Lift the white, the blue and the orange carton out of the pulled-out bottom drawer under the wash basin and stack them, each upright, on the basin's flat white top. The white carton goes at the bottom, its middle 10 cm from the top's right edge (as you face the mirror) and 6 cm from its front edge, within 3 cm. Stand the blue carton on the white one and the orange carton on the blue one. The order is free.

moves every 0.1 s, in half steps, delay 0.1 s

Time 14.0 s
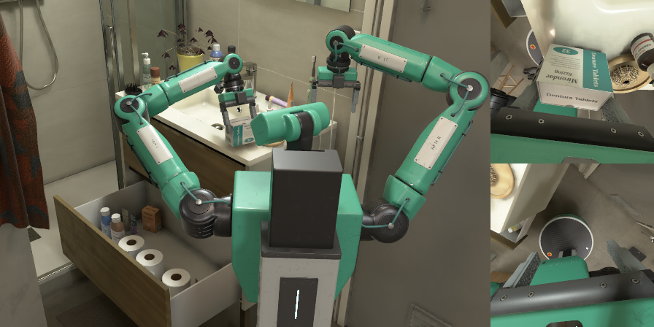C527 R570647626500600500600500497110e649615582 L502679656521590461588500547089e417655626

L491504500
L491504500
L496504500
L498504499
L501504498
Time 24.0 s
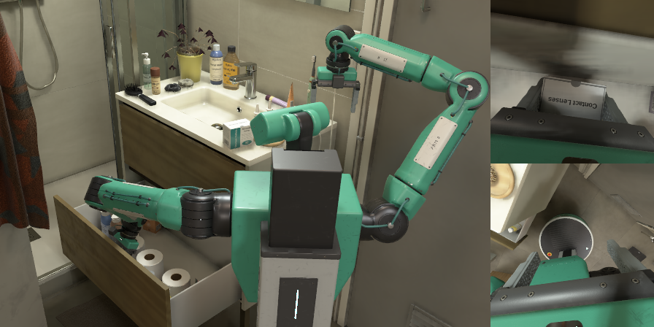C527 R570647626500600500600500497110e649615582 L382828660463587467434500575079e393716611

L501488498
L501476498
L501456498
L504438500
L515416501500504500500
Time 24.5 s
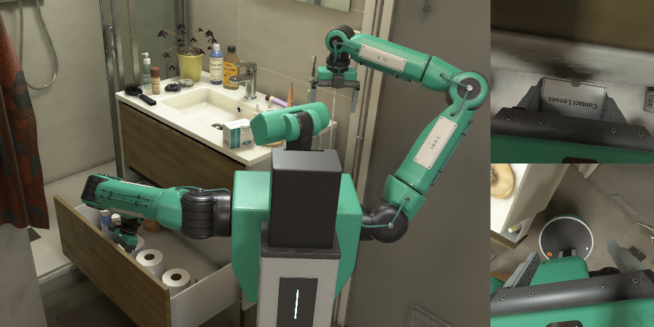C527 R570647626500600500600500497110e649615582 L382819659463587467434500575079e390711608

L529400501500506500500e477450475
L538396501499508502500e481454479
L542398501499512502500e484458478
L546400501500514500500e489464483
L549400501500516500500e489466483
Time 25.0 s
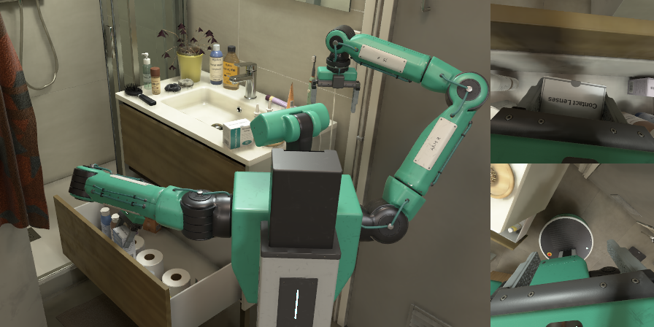C527 R570647626500600500600500497110e649615582 L392792660459587472442499582079e385699600

L550400499500518500500e492470485
L548402498498518499500e495476488
L548400498498520499500e495476488
L547404495499524502500e497474492
L547400493499526502500
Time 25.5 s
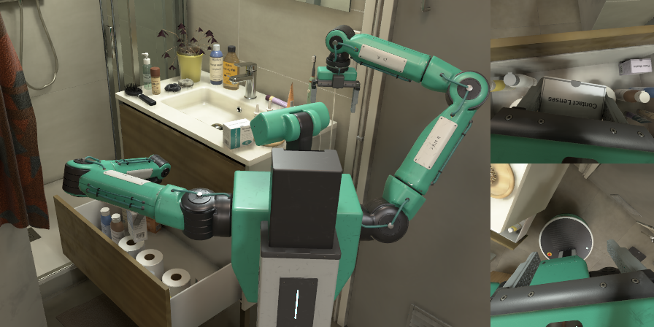C527 R570647626500600500600500497110e649615582 L406765659454587480460499591079e382691595

L543400491498528499500
L539400489498530499500
L540398487500534500500
L539398486500536500500e497474487
L537400485500536500500e499470488
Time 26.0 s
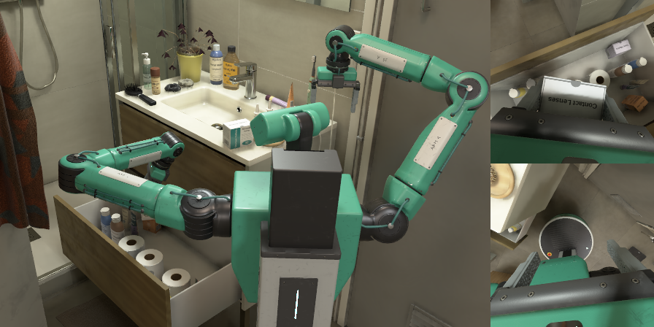C527 R570647626500600500600500497110e649615582 L416738656451587495489499599079e381685591

L537402485499536502500
L537402485499536502500
L536400487498536499500e501470494
L536398487500536500500e507454495
L538398488500534500500e510442494
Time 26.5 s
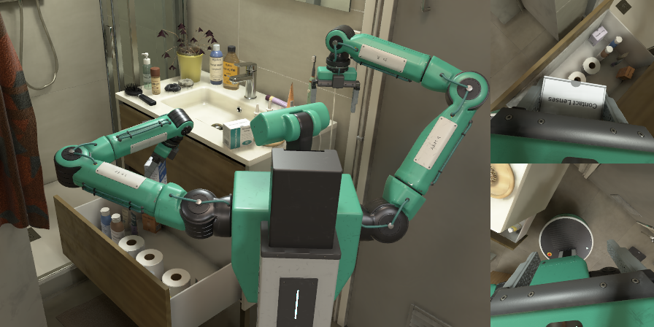C527 R570647626500600500600500497110e649615582 L426711652452587512524500597079e381676588

L539396491500530500500e513436493
L539396495500526500500e519434498
L539396498500522500500e524432501
L539396502500520500500e529428504
L539396507500518500500e534428504
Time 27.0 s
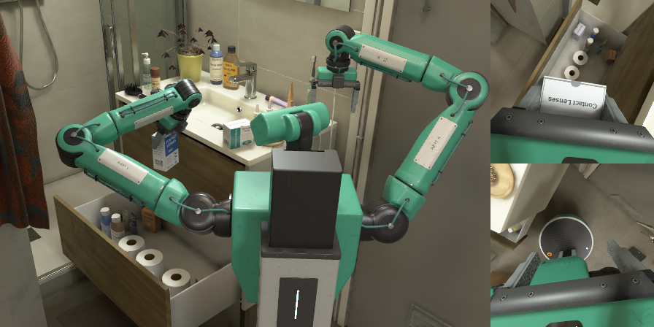C527 R570647626500600500600500497110e649615582 L436683652456587524548500588079e387658587

L540400509500514500500e539428507
L545400512500514500500e545428509
L553402516502514501500e549430514
L559410517502514501500e553436519
L570418518502516501500e558440523
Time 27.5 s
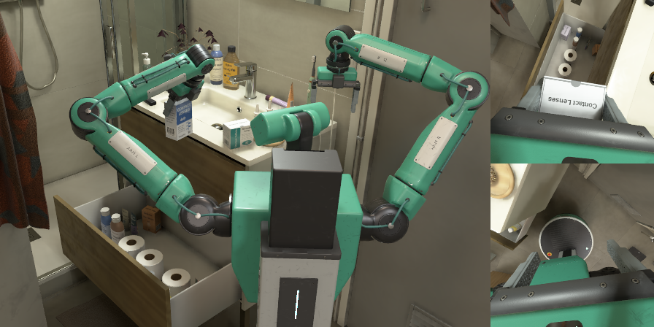C527 R570647626500600500600500497110e649615582 L450657655460587530559500580079e399639590

L581430517500520500500e561446527
L595448513500526500500e560454531
L603464510502528501500e560462533
L608482508502530501500e558468532
L611498508500530500500e557476534
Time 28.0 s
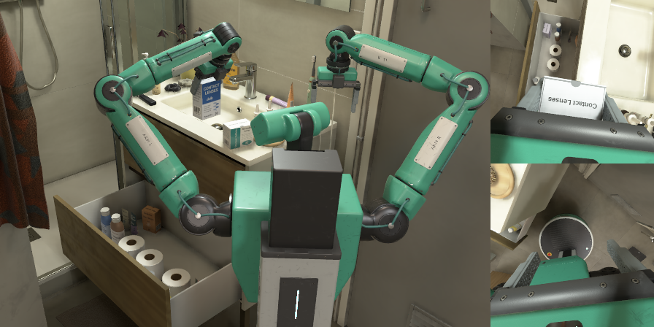C527 R570647626500600500600500497110e649615582 L476644659467586538577501564079e416626598

L605516509500528500500e551484536
L592526509501524498500e543492535
L564526506501518498500e528498528
L538520504501510498500e518500518
L515512501
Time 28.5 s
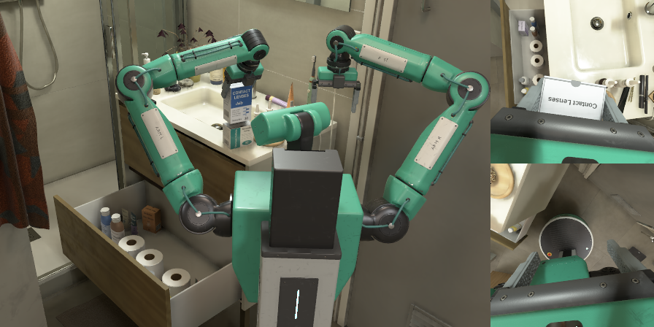C527 R570647626500600500600500497110e649615582 L497650662476587544588500548079e426623605

L503504499500502500500
L499498497
hold
hold
hold
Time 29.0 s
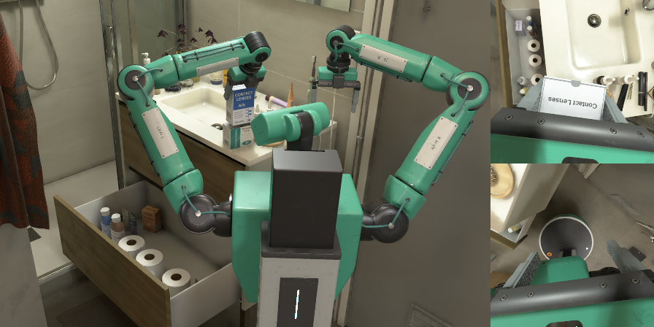C527 R570647626500600500600500497110e649615582 L498651662476587544588500547079e426624606

L497498496
hold
hold
hold
L499500497
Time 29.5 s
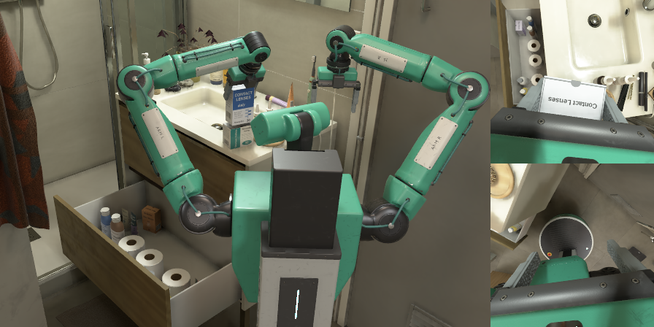C527 R570647626500600500600500497110e649615582 L497651662476587544588500547079e426624605

L498504499
L496506503
L498506504
L500506500
L501504498
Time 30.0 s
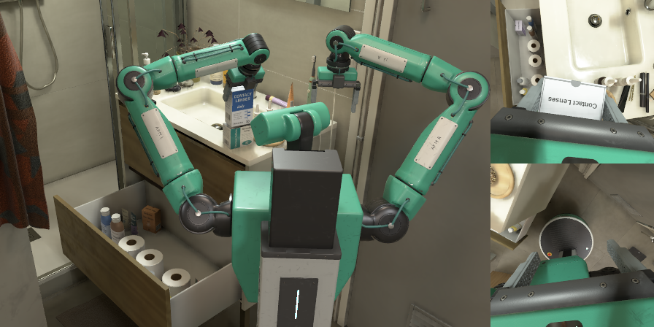C527 R570647626500600500600500497110e649615582 L497653663476587544588500547079e425624606

L499504497
L499504497
L501504498
L501504498
L501506498
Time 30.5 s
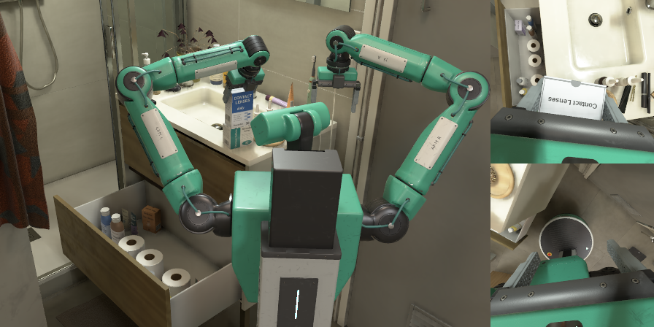C527 R570647626500600500600500497110e649615582 L497654663476587544588500547079e425625606

L499508497
L499498497
hold
hold
L501498498
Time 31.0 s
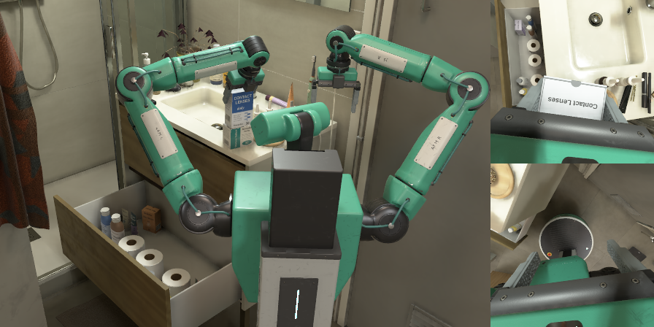C527 R570647626500600500600500497110e649615582 L497654663476587544588500547079e425625606

hold
hold
L499498497500500500524
hold
hold
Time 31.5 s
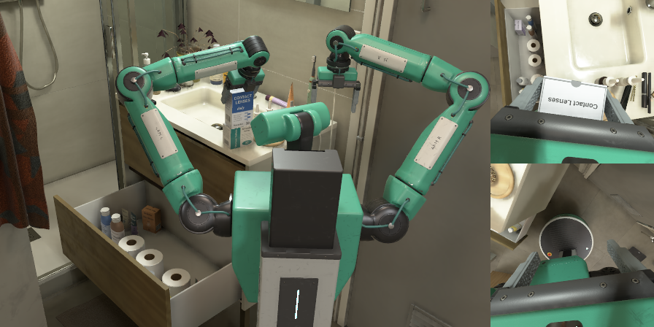C527 R570647626500600500600500497110e649615582 L497654663476587544588500547103e425625606

hold
hold
hold
L501496498
L502488496
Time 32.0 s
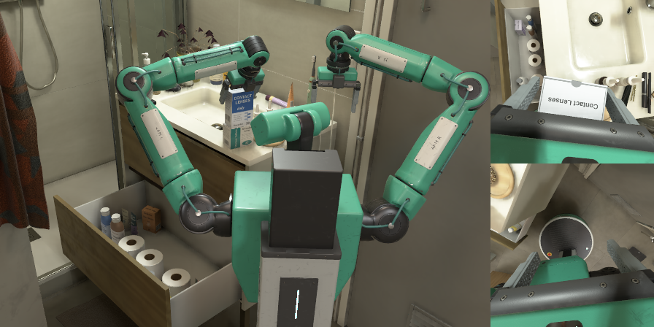C527 R570647626500600500600500497110e649615582 L497654663476587544588500547103e425625606

L503474495
L503458490
L501444489
L497438492
L480444499
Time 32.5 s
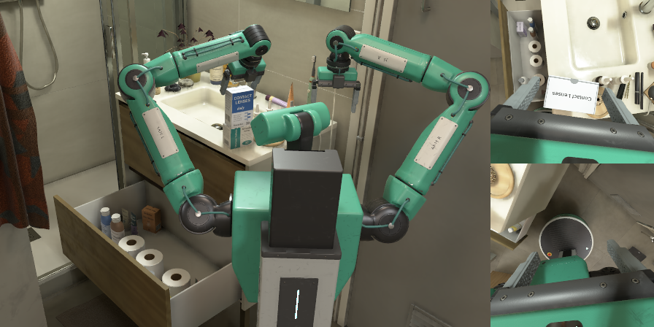C527 R570647626500600500600500497110e649615582 L497642661476587544588500547103e427622604

L448460509500502500500e475504483
L418476519500506500500e452520480
L401486526500508500500e439534482
L398494528500508500497e438540486
L398502528502510501500e436544485
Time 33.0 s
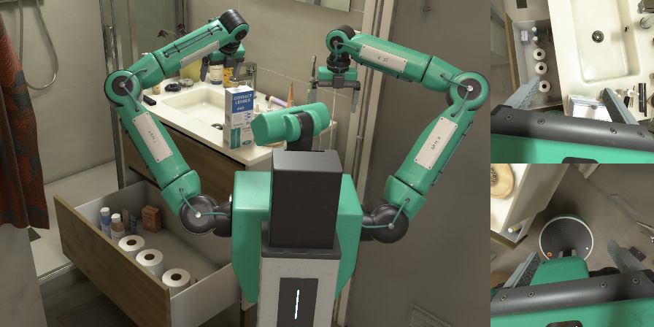C527 R570647626500600500600500497110e649615582 L475636667479587545591500542103e415628600

L399510527502512501500e437550483
L400522525500516500500e438556481
L404534525500518500500e438560481
L408546525502520501497e439564480
L415554521502522501500e444566478
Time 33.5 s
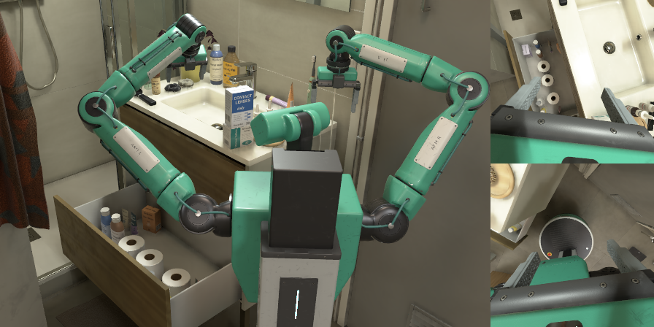C527 R570647626500600500600500497110e649614582 L449644674487587548596500527097e397644594

L418560519500524500497e448570475
L423564519500528500500e452570475
L424566521500530500500e457568474
L425566522502530501500
L426566525502530501500
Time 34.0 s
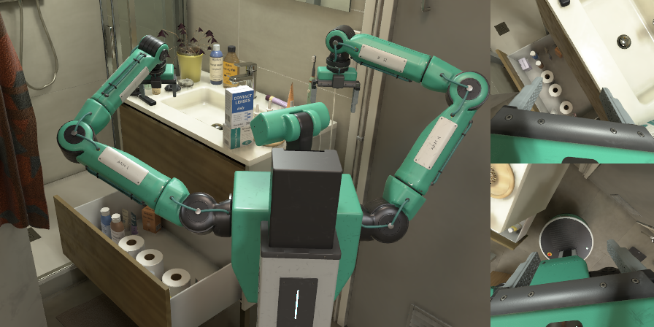C527 R570647626500600500600500497110e649615582 L426662681500587550600500501094e384663586

L428566526500528500500
L428566526500524500500
L429568529499520502500
L428568530501516503500e489530490
L430568531502514501500e493520492
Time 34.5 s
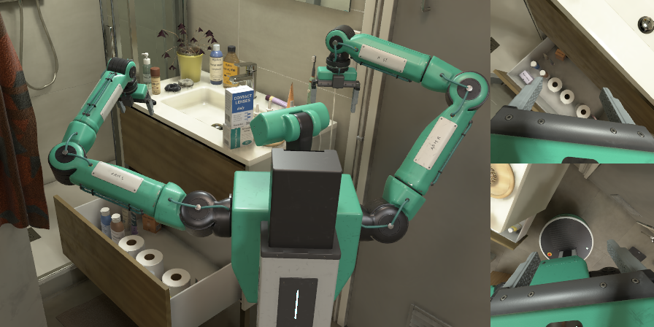C527 R570647626500600500600500497110e649615582 L406681689511587548598500479094e379675582

L429570533500510500500
L432572535500506500500
L432572535502504501500
L432572535502504501500
L432572537
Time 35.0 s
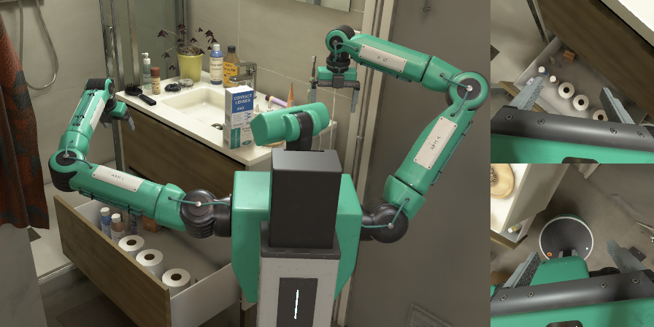C527 R570647626500600500600500497110e649615582 L387702700515587548596499471094e379680584

L436568537499502502500
L439566536
L448556532e514500534
L463538524e512502529
L479520514e509504522
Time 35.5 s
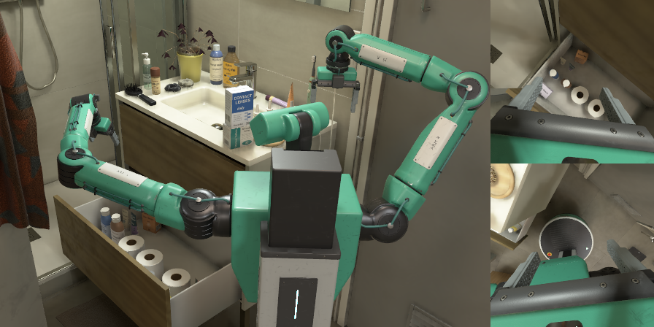C527 R570647626500600500600500497110e649615582 L371719709515587547595499470094e382682593

L493508505e505502512
hold
L502494496502500501500
hold
hold
